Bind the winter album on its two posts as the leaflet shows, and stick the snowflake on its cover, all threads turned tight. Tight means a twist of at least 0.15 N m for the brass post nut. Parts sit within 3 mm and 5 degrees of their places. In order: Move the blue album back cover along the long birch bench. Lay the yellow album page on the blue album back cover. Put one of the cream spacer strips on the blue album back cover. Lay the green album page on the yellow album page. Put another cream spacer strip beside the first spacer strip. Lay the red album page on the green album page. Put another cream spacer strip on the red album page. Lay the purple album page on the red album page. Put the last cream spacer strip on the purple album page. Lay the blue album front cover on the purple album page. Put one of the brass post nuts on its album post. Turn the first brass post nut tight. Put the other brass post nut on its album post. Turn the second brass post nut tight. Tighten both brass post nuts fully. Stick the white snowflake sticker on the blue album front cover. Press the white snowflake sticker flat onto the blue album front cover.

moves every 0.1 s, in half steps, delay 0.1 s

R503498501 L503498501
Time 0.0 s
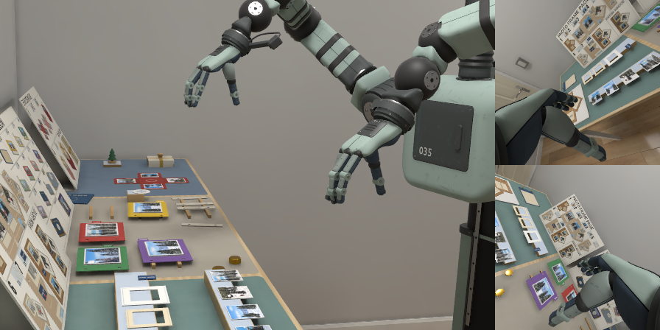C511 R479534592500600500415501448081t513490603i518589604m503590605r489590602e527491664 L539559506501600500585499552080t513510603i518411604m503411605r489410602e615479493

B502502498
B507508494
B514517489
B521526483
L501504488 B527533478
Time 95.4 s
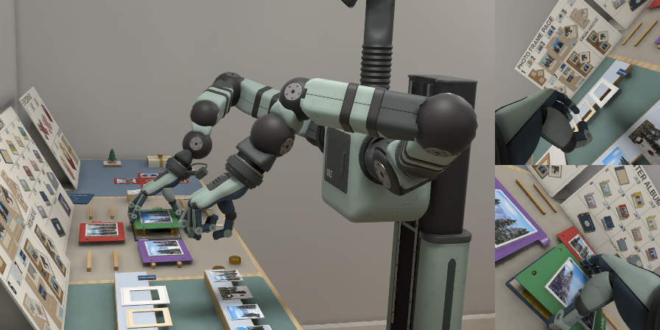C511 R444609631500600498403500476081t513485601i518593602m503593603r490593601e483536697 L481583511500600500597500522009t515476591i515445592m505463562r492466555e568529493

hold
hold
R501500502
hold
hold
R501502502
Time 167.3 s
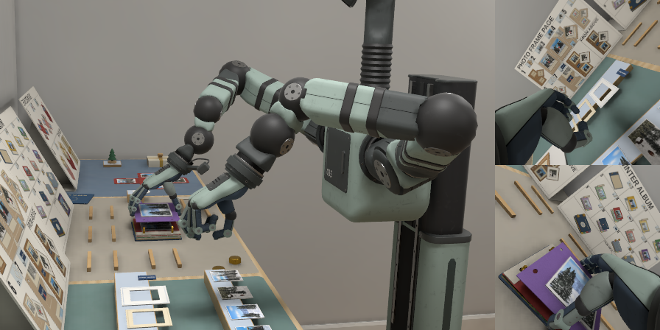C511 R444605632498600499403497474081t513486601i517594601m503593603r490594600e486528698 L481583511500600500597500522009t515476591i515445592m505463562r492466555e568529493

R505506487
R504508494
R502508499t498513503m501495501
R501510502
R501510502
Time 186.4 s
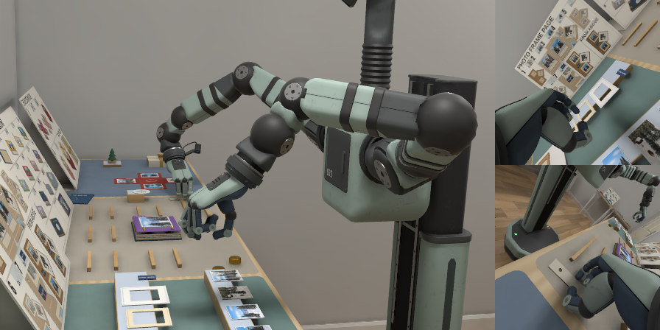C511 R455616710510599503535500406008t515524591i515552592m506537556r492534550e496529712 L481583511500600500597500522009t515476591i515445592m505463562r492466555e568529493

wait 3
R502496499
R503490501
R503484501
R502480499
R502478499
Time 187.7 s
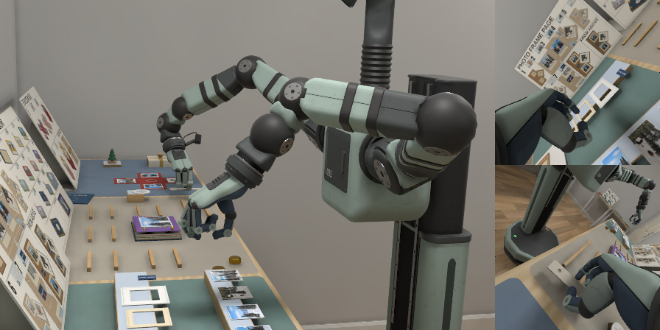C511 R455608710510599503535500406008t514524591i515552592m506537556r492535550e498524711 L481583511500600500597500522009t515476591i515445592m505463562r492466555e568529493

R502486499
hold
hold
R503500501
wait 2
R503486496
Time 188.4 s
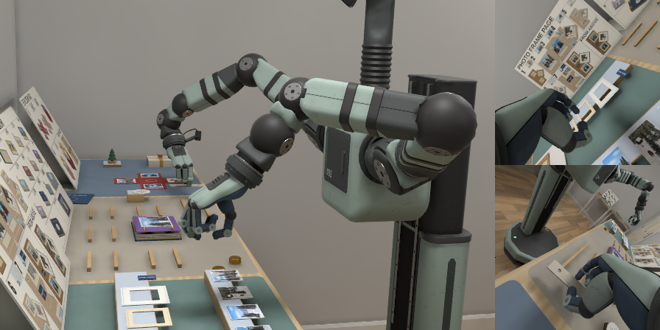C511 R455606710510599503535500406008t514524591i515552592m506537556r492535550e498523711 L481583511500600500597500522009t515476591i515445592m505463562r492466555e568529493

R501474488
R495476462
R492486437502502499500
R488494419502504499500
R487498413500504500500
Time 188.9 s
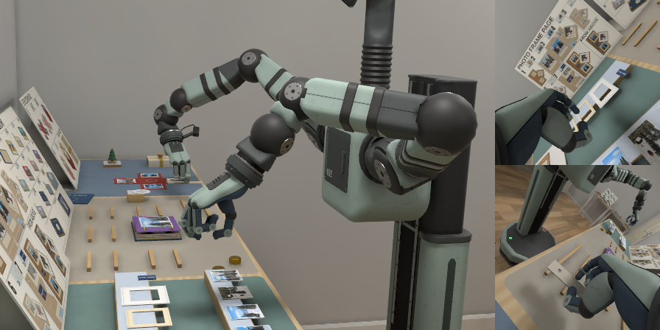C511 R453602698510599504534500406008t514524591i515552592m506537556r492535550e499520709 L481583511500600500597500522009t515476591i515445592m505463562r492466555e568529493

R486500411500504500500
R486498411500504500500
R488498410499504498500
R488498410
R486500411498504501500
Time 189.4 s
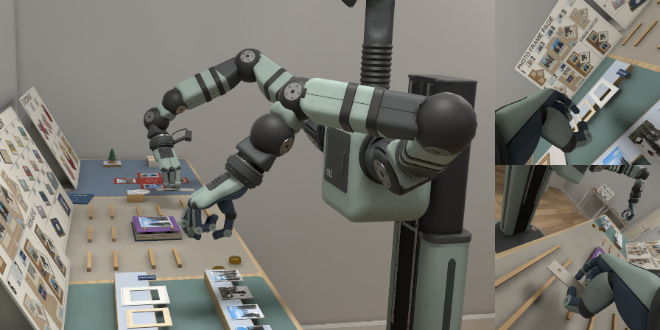C511 R449602675512599504531500405008t514524591i515552592m506537556r492535550e495520705 L481583511500600500597500522009t515476591i515445592m505463562r492466555e568529493

R486500411498504501500e475516481
R486498411500504500500e473518475
R486498411500504500500
R488498410500504500500
R488498410499504498500
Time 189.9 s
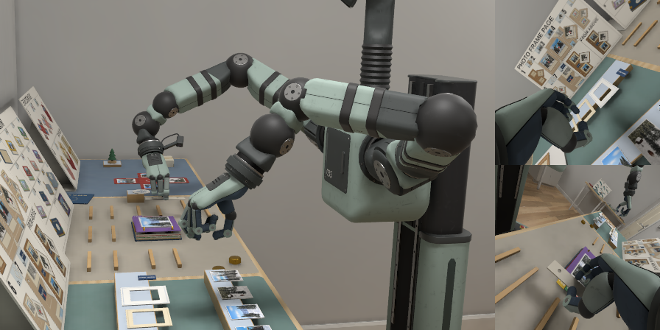C511 R445602651512599504528500404008t514524591i515552592m506537556r492535550e489524698 L481583511500600500597500522009t515476591i515445592m505463562r492466555e568529493

R486500411
R486500411498504501500
R486498411498504501500
R487498413500504500500
R486498411500504500500
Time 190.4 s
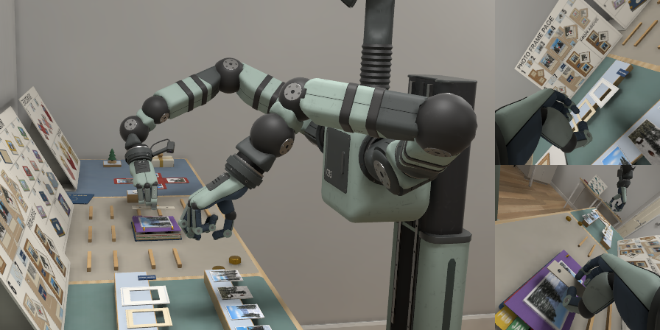C511 R441602628513599504525500403008t514524591i515552592m506537556r492535550e482527685 L481583511500600500597500522009t515476591i515445592m505463562r492466555e568529493

R487500413
R489500417499504498500
R492504426
R495512452
R497520479
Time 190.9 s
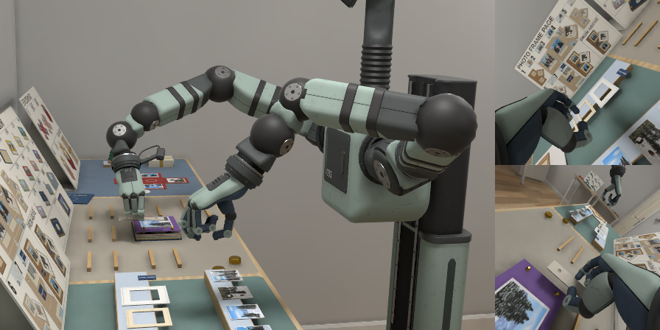C511 R438604607515599504522500403008t514524591i515552592m506537556r492535550e477531671 L481583510500600500597500522009t515476591i515445592m505463562r492466555e568529493

R500516496
hold
hold
hold
hold
hold
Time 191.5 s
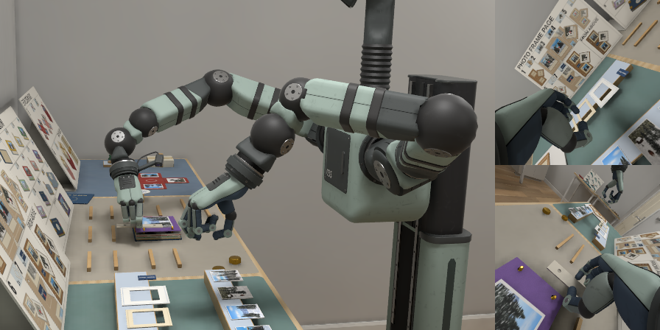C511 R438606607514599503522500403008t514524591i515552592m506537556r492535550e477533670 L481583510500600500597500522009t515476591i515445592m505463562r492466555e568529493

R500498504
R501498506
hold
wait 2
R511500508
R520500515
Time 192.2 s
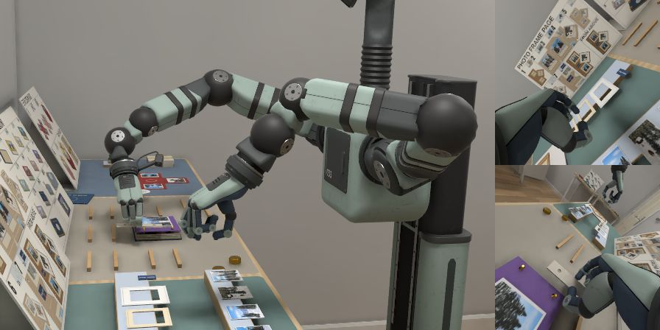C511 R438606607514599503522500403008t514524591i515552592m506537556r492535550e477532671 L481583510500600500597500522009t515476591i515445592m505463562r492466555e568529493

R530500521499500498500
R534500524501500497500
R531500523501500497500
R525500519e503500525
R515498513
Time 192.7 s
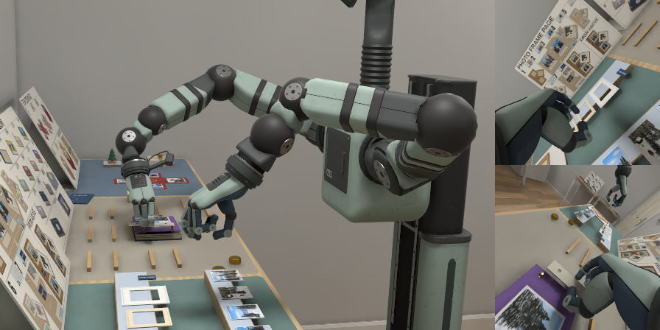C511 R445606612516599504522500402008t514524591i515552592m506537556r492535550e479530678 L481583511500600500597500522009t515476591i515445592m505463562r492466555e568529493

hold
hold
hold
R503500507
R504500513501498497500
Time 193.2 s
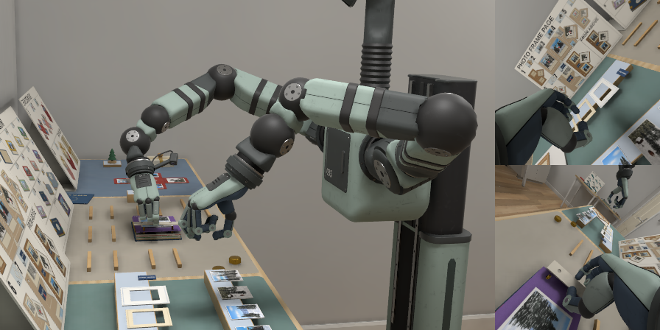C511 R446606613516599504522500403008t514524591i515552592m506537556r492535550e479530680 L481583511500600500597500522009t515476591i515445592m505463562r492466555e568528493

R505502515
R504506513
R504510509
R502510504
R501510502t501504498i500497499r500500499
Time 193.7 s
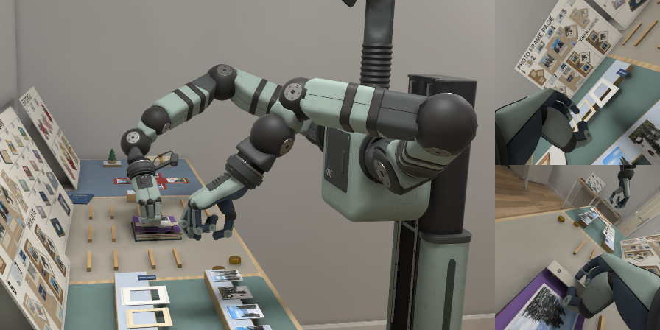C511 R447608616517598504523500403008t514524591i515552592m506537556r492535550e479530681 L481583511500600500597500522009t515476591i515445592m505463562r492466555e568528493

R503510501
R503506501
hold
hold
hold
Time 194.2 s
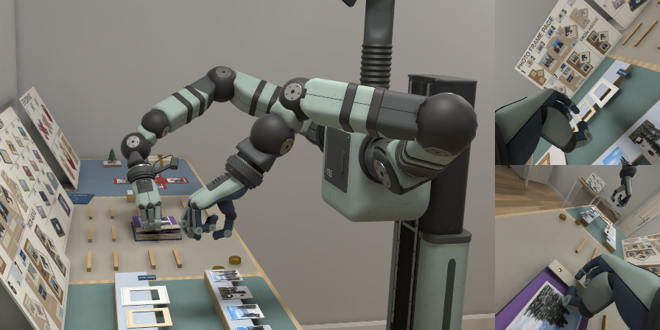C511 R447610616517598504523500403008t515524591i515552592m506537556r492535549e479531680 L481583511500600500597500522009t515476591i515445592m505463562r492466555e568528493

hold
hold
R502500499
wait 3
R501502502
R501504502t500503499i500497499
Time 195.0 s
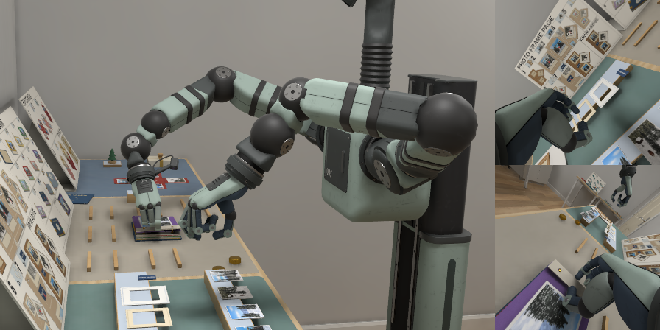C511 R447610615517598504523500403008t515524591i515552592m506537556r492535549e479531680 L481583511500600500597500522009t515476591i515445592m505463562r492466555e568528493

R503504501t500501500i500499500
Rt500499500i500501500
hold
Rt500499500i500502500
Rt500498500i500503500m500500501r500500501
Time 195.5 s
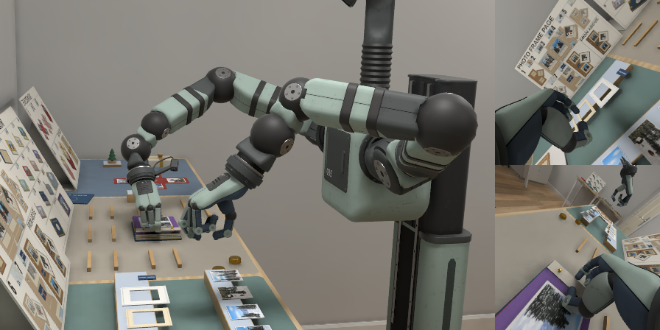C511 R447611615517598504523500403009t515523591i515553592m506537556r492535549e478532680 L481583511500600500597500522009t515476591i515445592m505463562r492466555e568528493

Rt499495500i499506500m500500504r500499503
Rt499495500i499506499m500500505r500499505
Rt499497500
Ri500502500m500500503r500500503
hold
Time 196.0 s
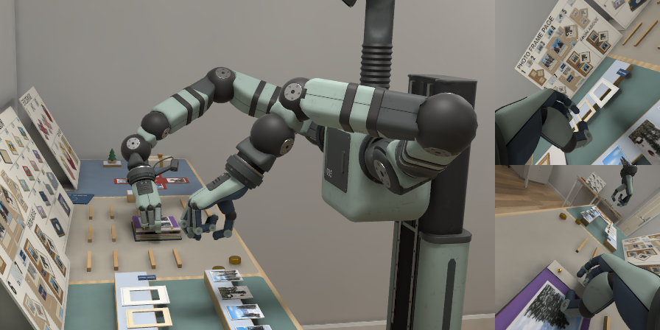C511 R447611615517598504523500403018t514518591i514560591m506537561r492534554e478532680 L481583511500600500597500522009t515476591i515445592m505463562r492466555e568528493

Rr500500501
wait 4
R501496502
R501488502
R501476502
R504460503
R504448503
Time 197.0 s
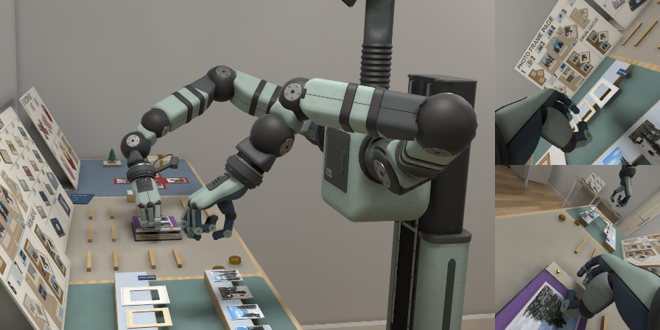C511 R447607615517598504523500403018t514518591i514560592m506537562r492534555e479529681 L481583511500600500597500522009t515476591i515445592m505463562r492466555e568528493

R503452501
R501466502
R501482502
hold
hold
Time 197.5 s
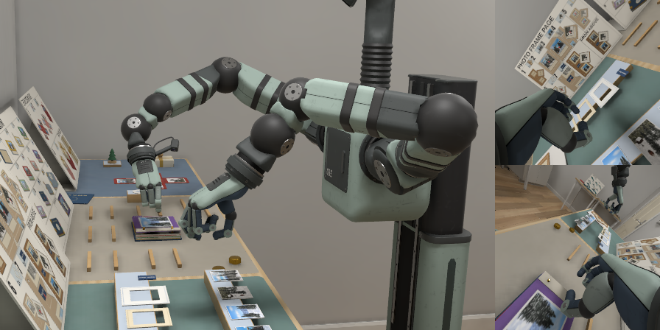C511 R447598615517598504523500403018t514518591i514560592m506537562r492534555e481525681 L481583511500600500597500522009t515476591i515445592m505463562r492466555e568528493

B500499500
B501493500
B503482500
B506468500
B508456500
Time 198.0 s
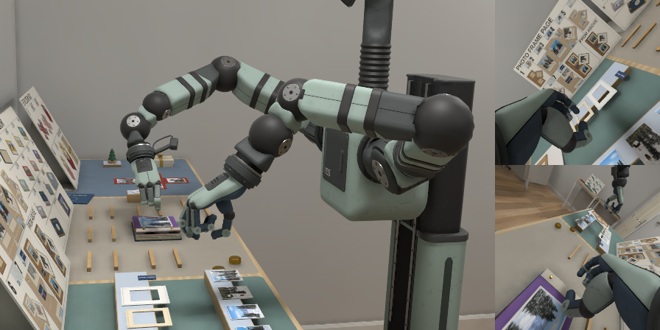C511 R445598621517598505523501403018t514518591i514560592m506537562r492534555e478525688 L479583516500600501597500522009t515476591i515445592m505463562r492466555e565528499

B510446500
B511440500
B512437500
B511437500
B511440500
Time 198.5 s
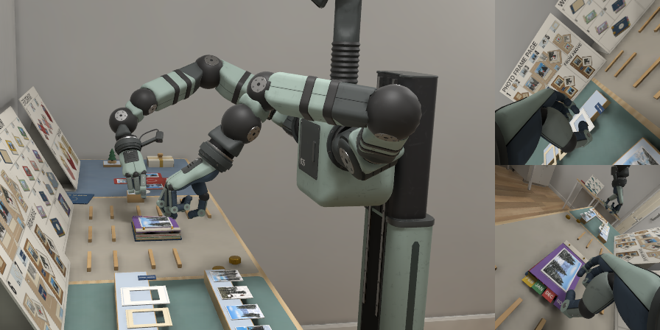C511 R430599654517598504523500403018t514518591i514560592m506537562r492534555e466525716 L464583549500600500597500522009t515476591i515445592m505463562r492466555e552528528

B510446500
B508454500
B506465500
B504478500
hold
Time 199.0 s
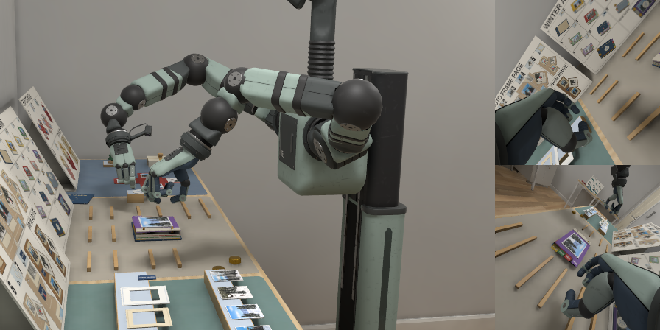C511 R423599672517598504523500403018t514518591i514560592m506537562r492534555e457525737 L457582567500600500597500522009t515476591i515445592m505463562r492466555e544529549

hold
hold
hold
hold
hold
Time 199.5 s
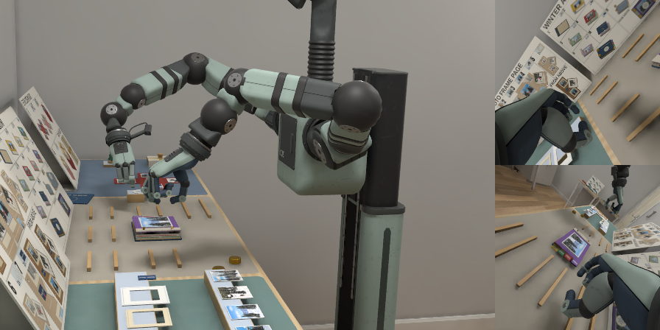C511 R423599671517598504523500403018t514518591i514560592m506537562r492534555e457525737 L457583566500600500597500522009t515476591i515445592m505463562r492466555e544528549

hold
hold
hold
Rt505502501i500503502m499500502
Rt524514502i500516507m499501515r500499507
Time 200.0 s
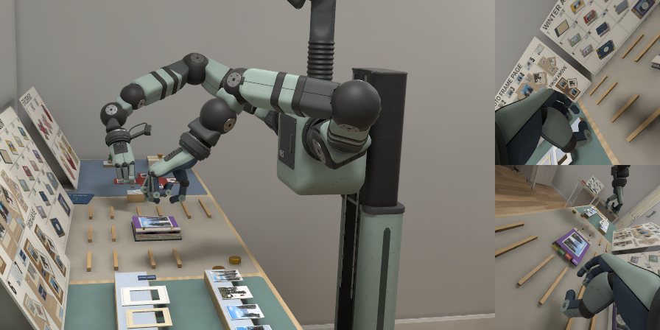C511 R423599671517598504523500403018t515519591i514561592m505537563r492534555e457525737 L457583566500600500597500522009t515476591i515445592m505463562r492466555e544528549

Rt538531495i501538503m498528540r498509531
Rt537546483i506551490m498572534r495545545
Rt517551473i507542483m499588506r494582523
Rt497541474i507520489m500565483r495579495
Rt490525483i504506494m501521489r499539487
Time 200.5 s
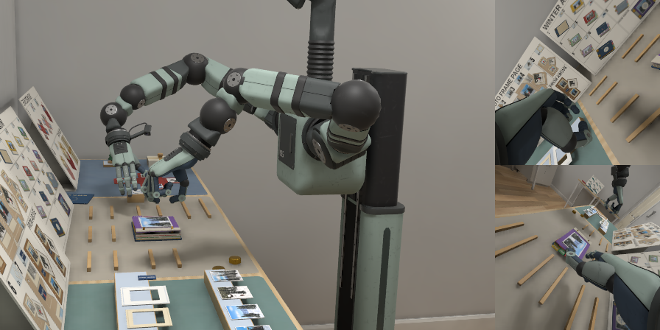C511 R423599671517598504523500403031t558576569i520618584m503621593r486606595e457525737 L457583566500600500597500522009t515476591i515445592m505463562r492466555e544528549

Rt494510493i502500499m501502498r500509493
Rt496498504i502494506m500477514r501492505
Rt492490512i502488511m500432508r503452512
Rt485485515i502477516m501414474r505421488
Rt480484511m501437452r505430456
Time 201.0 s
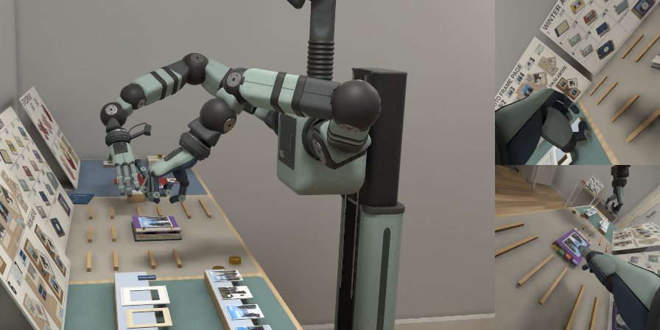C511 R423599671517598504523500403000t543576574i524606595m504556599r489566600e457525737 L457583566500600500597500522009t515476591i515445592m505463562r492466555e544528549

Rt484490507r503465451
Rt491495502i500495503
Rt497498500m500500494
Rt500498500i500498501m500501496r500500496
R498498505500502500500r500500498
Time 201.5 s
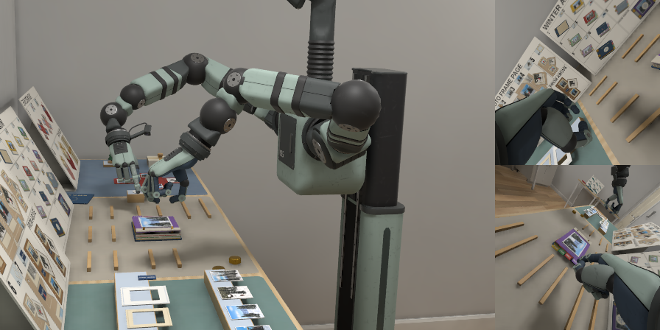C511 R423599671517598504523500403000t527567579i524593602m504533556r492532550e457525737 L457583566500600500597500522009t515476591i515445592m505463562r492466555e544528549

R491498513498508501500t500499500
R482500526497514504500
R474500539495520504500
R463498549495528504500
R456498556495534507500
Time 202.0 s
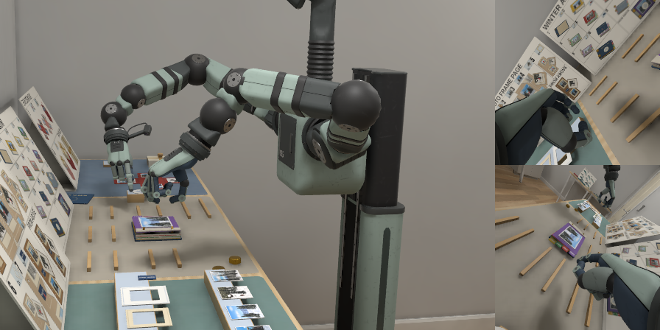C511 R417599678515599499509498400000t527566579i524592602m504534554r492531549e459527744 L457583566500600500597500522009t515476591i515445592m505463562r492466555e544528549

R451498561495536509500
R451498561495536509500
R451498561495536509500
R453498560497536508500
R453498560497538508500
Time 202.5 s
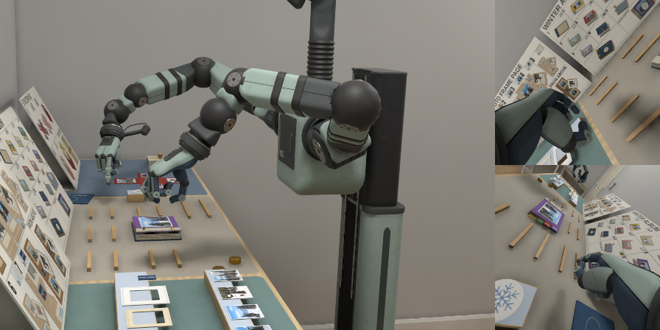C511 R403599694506599492476494403000t527566579i524592602m504534554r492531549e463529756 L457583567500600500597500522009t515476591i515445592m505463562r492466555e544528549

R453498560497538508500
R453500560497536508500
R452498558498536510500
R456508552500534509500e505522520
R467524542501528506500e500526513
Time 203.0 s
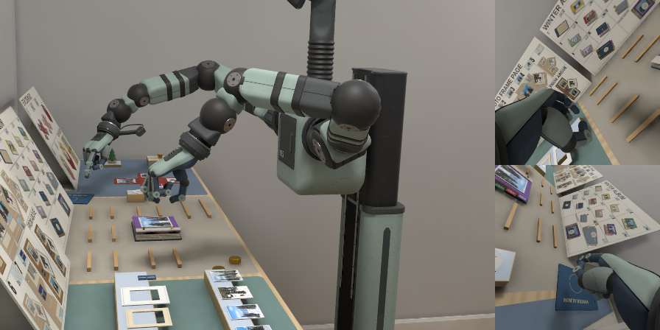C511 R390599708496599490446489416000t527566579i524592602m504534554r492531549e466533763 L457583567500600500597500522009t515476591i515445592m505463562r492466555e544528549

R481536529500518504500
R491536513
R499524503
R502510499
hold
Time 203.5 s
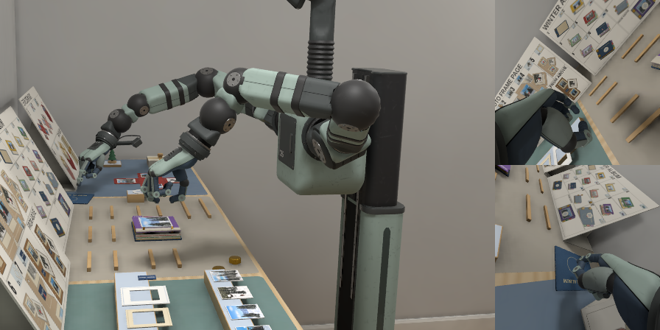C511 R387606712493599490440488421000t527566579i524592602m504534554r492531549e465537764 L457583567500600500597500522009t515476591i515445592m505463562r492466555e544528549

hold
R504508500
R504520500
R504528500
R504530500
R504528498501500502500
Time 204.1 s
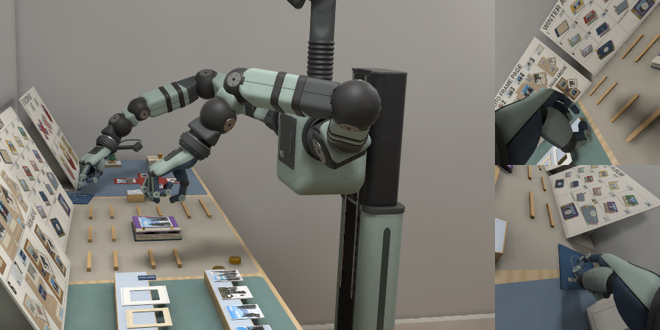C511 R388611712493599490440488421000t527566579i524592602m504534554r492531549e464539764 L457583567500600500597500522009t515476591i515445592m505463562r492466555e544528549

R506526499
R504514500
R503504501
hold
hold
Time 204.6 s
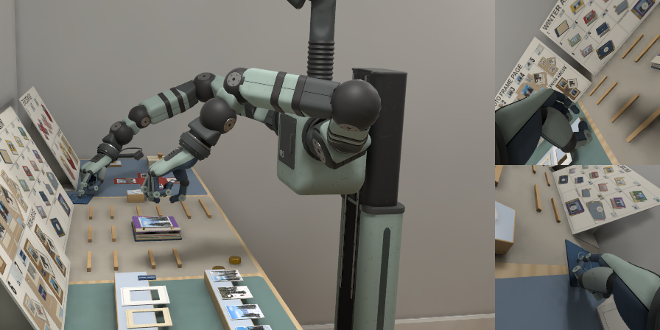C511 R388615712492599490440487421000t527566579i524593602m504534554r492531549e464541764 L457583567500600500597500522009t515476591i515445592m505463562r492466555e544528549

R502502499502500499500
hold
hold
Ri500498501
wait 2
R508504503
R516504506i499498501
R526504508
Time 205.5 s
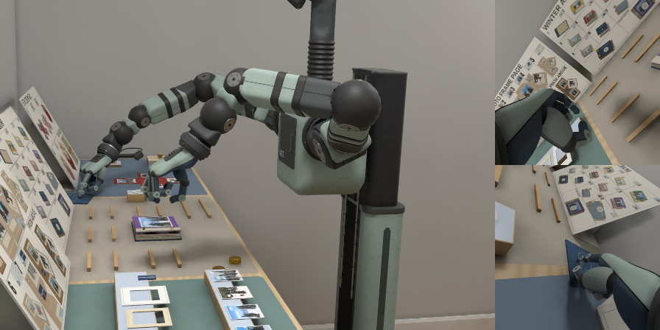C511 R389615712492599490440488421000t527566579i524594602m504534554r492531549e465540765 L457583567500600500597500522009t515476591i515445592m505463562r492466555e544528549

R534504510i500497501
R536506511
R536508511i501496501
R536508510501498497500i501494502
R536508511
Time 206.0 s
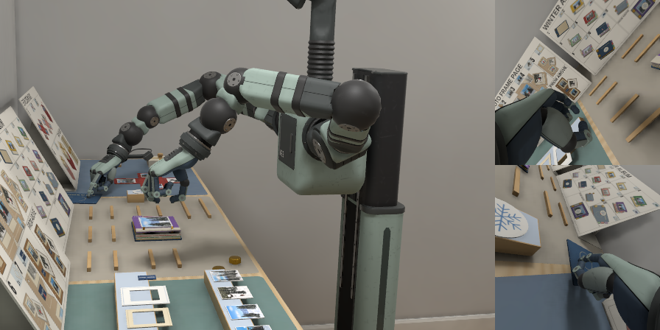C511 R396616714492599490440487421000t527566579i523596600m504534554r492531549e470540771 L457583567500600500597500522009t515476591i515445592m505463562r492466555e544528549

R536508511i502493503
R536510511i502492503
R536510511
R534510510503500496500i501490503
R527510509i501490504
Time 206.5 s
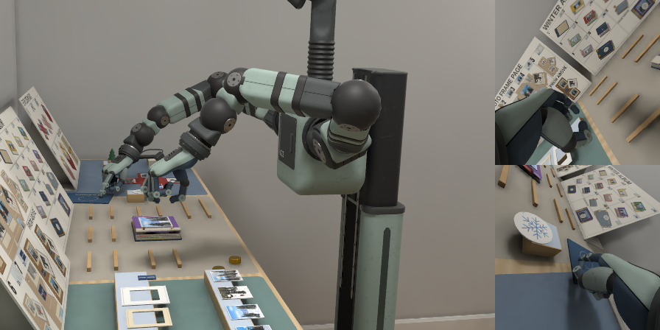C511 R404616716492599489440486421000t527566579i524597600m504534554r492531549e475541776 L457583567500600500597500522009t515476591i515445592m505463562r492466555e544528549

hold
Ri501489504
Ri501488504
Ri501487504
Ri500486504 Lt503498501i499497501m500500501
Lt521488502i499486507m499501513r500501506
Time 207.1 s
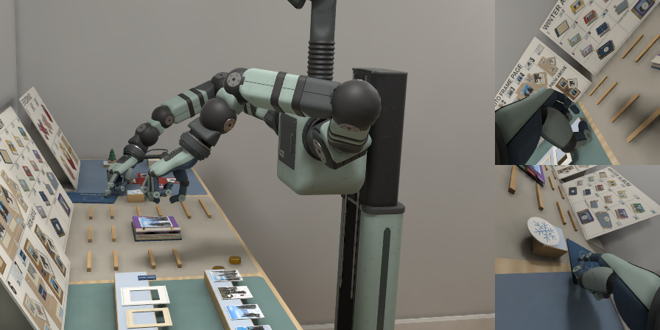C511 R406616717492599489440486421000t527566579i525596600m504534554r492531549e476541777 L457583566500600500597500522009t515476591i515445592m505463562r492466555e544528549

Ri500487504 Lt535474495i501458505m498476538r499493528
Ri500487504 Lt536460484i507443491m498432537r496459545
Lt519454474i506456486m499415512r494421527
Lt497459474i507479488m500435489r495423500
Ri499487505 Lt489475483i504492493r497453484
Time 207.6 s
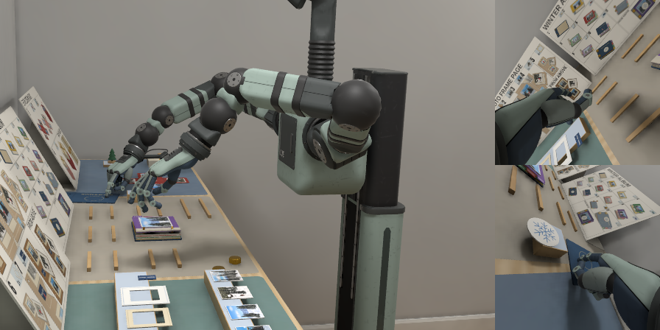C511 R406616716492599489440486421000t527566579i525594601m504534554r492531549e476541777 L457583567500600500597500522029t558431574i519387588m503391601r487411602e544528549

Ri499486505 Lt492490494i502498498m500493494
Lt496501503i501505504m500520511r500504503
Ri499485505 Lt495509511i502512510m501567510r503545515
Lt488515514i502520515m501586477r505580493
Lt483516511i502516511m501564454r505573460
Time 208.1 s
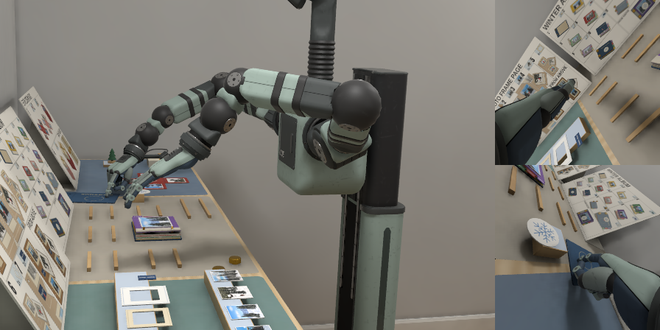C511 R406615716492599488440486421000t527566579i525594602m504534554r492531549e476541777 L457583566500600500597500522000t545419571i523391592m504422606r488411601e544528549

Ri499485504 Lt486511505m500526457r502540452
Lt491505502i500507503
R507514505i498485503 Lt496503501
Lt499502501m500499495r500499495
R508510507 L497500508500502500500t500502500r500499496
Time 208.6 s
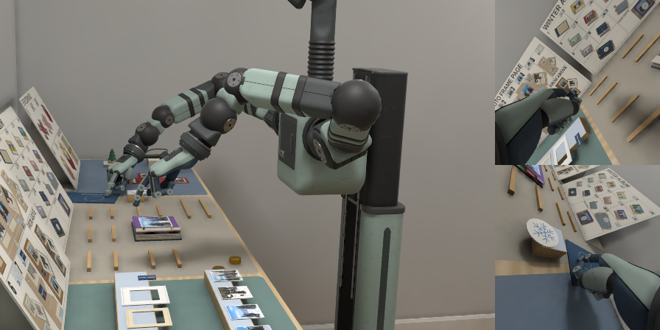C511 R406615716492599488440486421000t527566579i524593602m504534554r492531549e476541777 L457583566500600500597500522000t528433579i524407602m504468557r491469553e544528549

R507502510506500495500 L490500520500504500500
R502490513508500494500 L480504541500510500500
R491478518508502494500i499488503 L469506561500514500500
R478474528508504494500i499492502 L459510577500520500500
R463478540511506495500i500503500 L452512589498522501500
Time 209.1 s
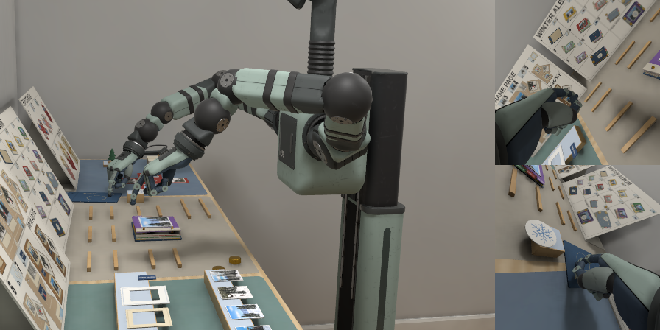C511 R405612719495600492439491421000t527566579i523580605m504534554r492531549e476538776 L452584576500600500599500514000t528434579i524408602m504466554r491468549e535523552

R457486545512508492500i501509498 L448512596500524500500
R456490543512508492500i501510498 L447512598501524502500
R464490537510506493500i501509497 L447512598501526502500e419486543
R477492526507504497500 L449512597501524502500e420494547
R487496515504504498500 L449514597500524500500e420498551
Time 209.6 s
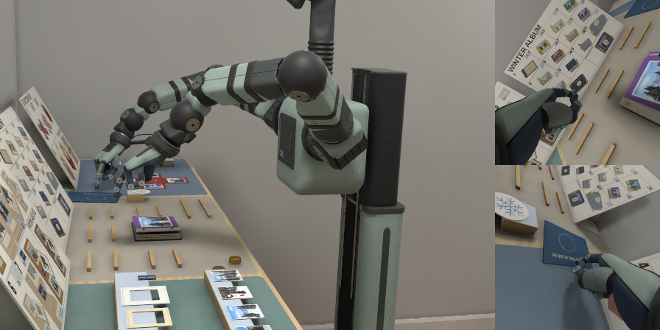C511 R395609730501600501434502425000t527566579i524591603m504534554r492531549e471534769 L437588601500600500600500492000t528434579i524408602m504466554r491468549e515516564

R496498506 L449512597500526500500
L446512597501526502500
L446514597501524502500
L448512596501524502500
R502498499 L448512596501524502500
